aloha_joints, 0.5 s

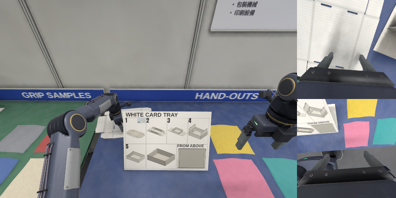R joints -6 -7 -13 96 -22 88 -7, 330 -360 1113, 0 0 -100, 0 -100 0, 110. L joints 4 66 10 47 -22 66 -66, 672 173 835, 6 -16 -99, -96 -28 -1, 84. Torso joints 483. Base. Camera 60 -1 1510, 80 0 -61, 0 -100 0
[0.061, 1.145, 0.166, 0.817, -0.376, 1.147, -1.146, 0.76, -0.101, -0.125, -0.232, 1.680, -0.376, 1.538, -0.126, 1.00, 0.483, 0.000, 0.000, 0.000]

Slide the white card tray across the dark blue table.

[0.065, 1.189, 0.212, 0.725, -0.430, 1.281, -1.497, 0.81, -0.101, -0.125, -0.232, 1.680, -0.376, 1.538, -0.126, 1.00, 0.483, 0.000, 0.000, 0.000]
